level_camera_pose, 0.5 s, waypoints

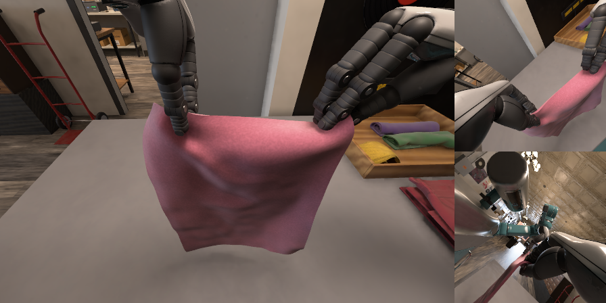R 109 101 161, -64 76 -10, -76 -64 -11, 0, tips 17 40 126, 22 51 126, 7 48 125. L -47 103 164, 7 97 -24, -3 -24 -97, 0, tips 14 -37 126, 21 -52 126, 3 -49 126. Base. Head 0 43. Camera 1285, 0 68 73, 100 0 0
R527525290436576490424436489000t500500500i500500500m500500500 L488526291507597476497476403000t500500500i500500500m500500500 B500500500 E500500

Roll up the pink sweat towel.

R528525291436577491424436489000t501536481i497475487m497489493 Lt505463482i498523488m503513492
